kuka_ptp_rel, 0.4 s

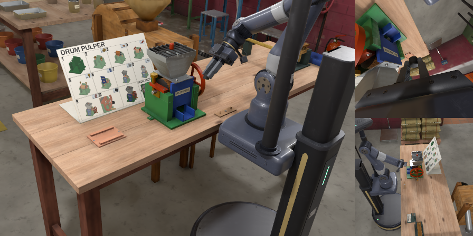R joints 4 -8 130 50 67 77, 262 143 222, 7 71 -71, -97 22 12, 23. Torso joints 531. Base. Camera -574 1117 775, 61 -60 -51, -68 -74 6

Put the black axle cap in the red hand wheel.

PTP_REL {A1 22.13, A2 6.78, A3 1.42, A4 5.03, A5 10.23, A6 0.22}
GRIP(0.0)
